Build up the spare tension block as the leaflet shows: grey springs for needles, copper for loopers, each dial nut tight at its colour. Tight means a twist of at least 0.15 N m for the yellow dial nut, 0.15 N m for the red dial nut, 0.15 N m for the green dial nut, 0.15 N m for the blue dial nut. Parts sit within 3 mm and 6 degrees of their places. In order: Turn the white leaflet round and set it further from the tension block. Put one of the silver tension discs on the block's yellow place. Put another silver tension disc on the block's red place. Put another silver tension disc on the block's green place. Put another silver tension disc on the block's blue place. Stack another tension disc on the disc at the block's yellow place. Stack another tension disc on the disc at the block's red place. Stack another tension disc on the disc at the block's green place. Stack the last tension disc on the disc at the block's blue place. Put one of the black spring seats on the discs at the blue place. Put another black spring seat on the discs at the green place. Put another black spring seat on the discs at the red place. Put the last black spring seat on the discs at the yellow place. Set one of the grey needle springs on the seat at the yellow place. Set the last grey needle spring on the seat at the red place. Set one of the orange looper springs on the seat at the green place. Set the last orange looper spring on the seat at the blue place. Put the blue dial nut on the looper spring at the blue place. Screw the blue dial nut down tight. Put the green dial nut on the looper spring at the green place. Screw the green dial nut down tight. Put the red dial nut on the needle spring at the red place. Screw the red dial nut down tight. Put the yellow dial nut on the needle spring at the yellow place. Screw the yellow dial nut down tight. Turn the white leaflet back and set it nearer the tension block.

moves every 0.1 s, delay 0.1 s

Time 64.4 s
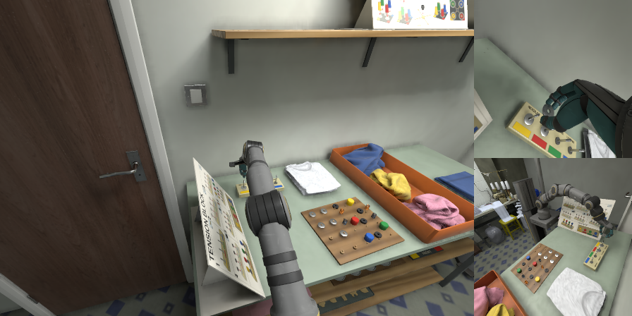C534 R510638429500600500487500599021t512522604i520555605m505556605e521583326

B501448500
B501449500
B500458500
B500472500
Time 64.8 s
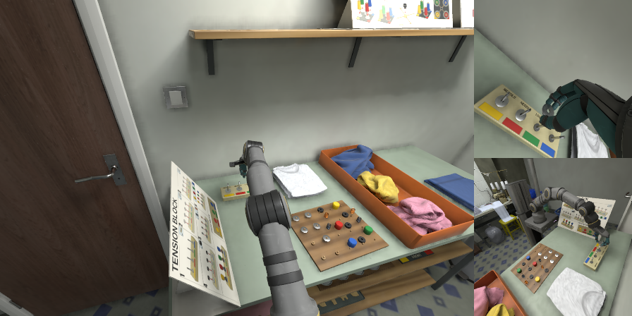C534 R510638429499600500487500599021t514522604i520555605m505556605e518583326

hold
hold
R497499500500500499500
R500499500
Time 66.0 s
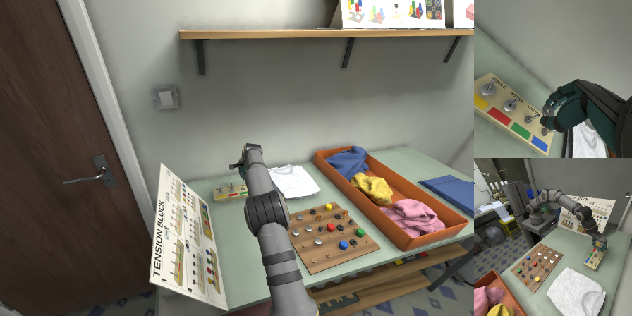C534 R510642429500600500487500599021t512522604i520555605m505556605e518584326

R500506500
hold
hold
hold
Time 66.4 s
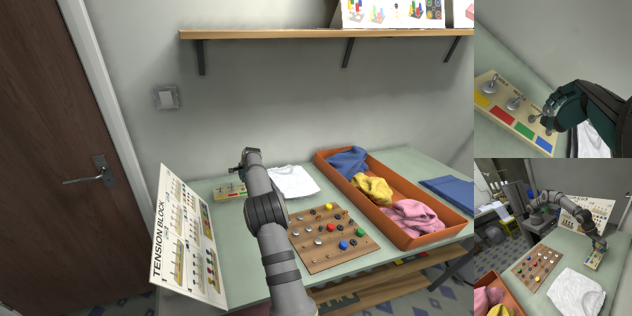C534 R509645430500600500487500599021t512522604i520555605m505556605e518585327

hold
hold
Rt502510498i499496499
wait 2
R501501500
R502503500
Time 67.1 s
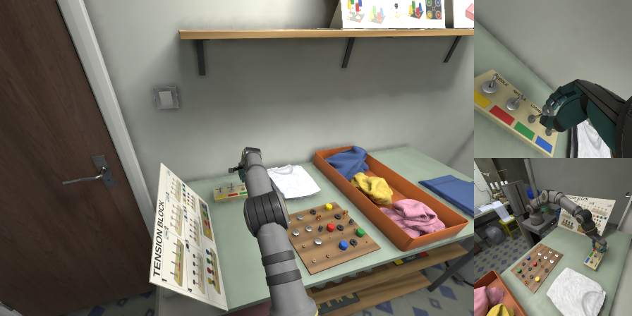C534 R509645430500600500487500599021t513522604i520555605m505556605e518585327

R502505500
R502506500
R501505500
R501505500
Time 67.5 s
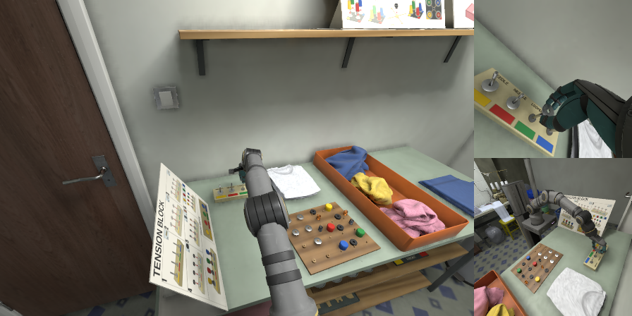C534 R510646430500600500487500599021t513522604i520556605m505556605e518586327

hold
R500503500t500510498
hold
R501501500
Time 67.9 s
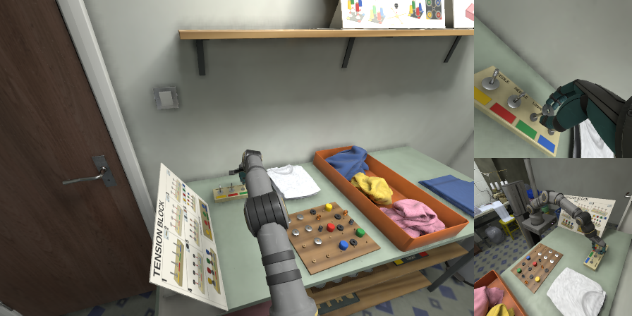C534 R510648430500600500487500599021t513522604i520556605m505556605e518586327

R501501501
hold
R501501501
R501501500
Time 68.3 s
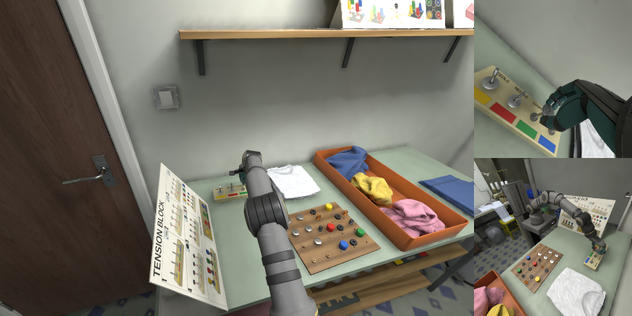C534 R510649430500600500487500599021t513522604i520556605m505556605e518586327

R500503499
R500505499
R500507499
R500508499
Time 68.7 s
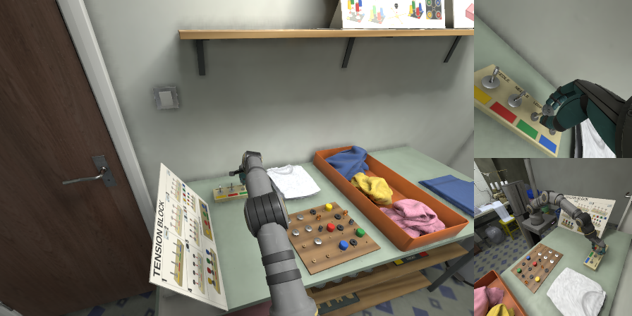C534 R510649430500600500487500599021t513522604i520556605m505556605e518586327

R500507499
R500505500
hold
R501502501
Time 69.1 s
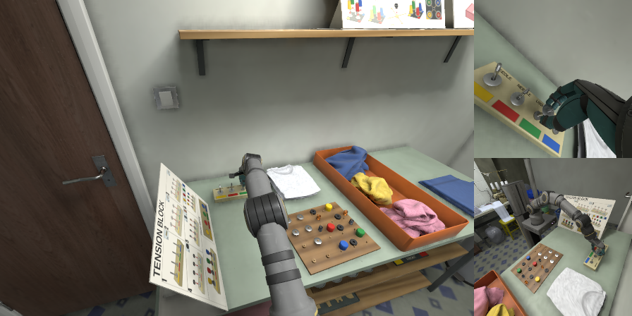C534 R510652429500600500487500599021t513522604i520556605m505556605e518587327

hold
hold
R500500500
Rt499510497m500496499
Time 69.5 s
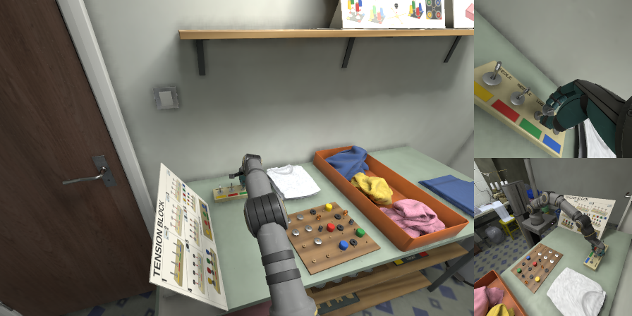C534 R510652430500600500487500599021t513522604i520556605m505556605e518588328

R500501499
R501501499
hold
R500501500
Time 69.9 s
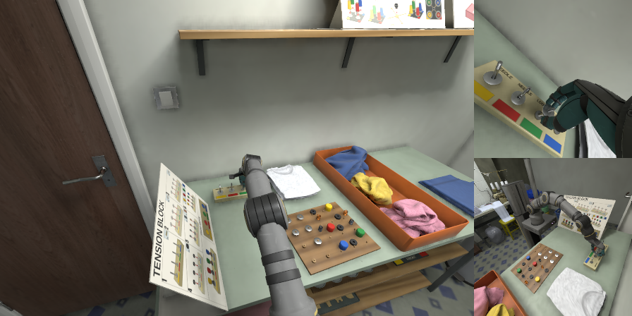C534 R510653430500600500487500599021t511522604i520556605m505556605e518587328

R500503500
R500507500
R500510500t502509498m500495498
R501513500
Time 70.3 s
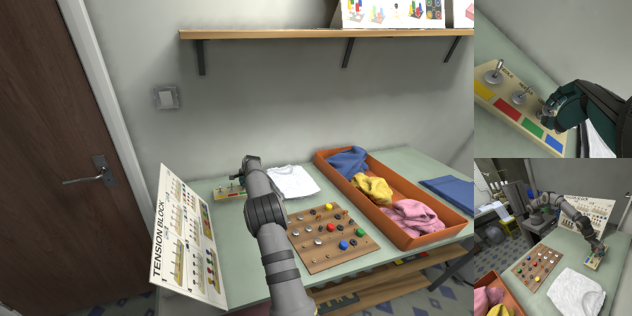C534 R510654429500600500487500599021t511522604i520556605m505556605e518588328

R501514500
R501513500
R500509500
hold
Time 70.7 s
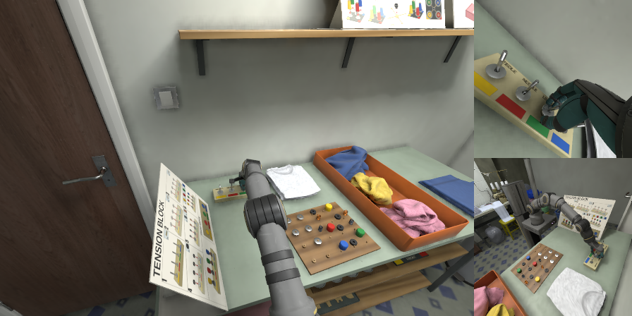C534 R510659429500600500487500599021t512522604i520556605m505556605e518589329

R500501500
hold
hold
R501500500500499500500t500505499i500498499m500498499
R501500500500498500500t500501500i500499500m500499500
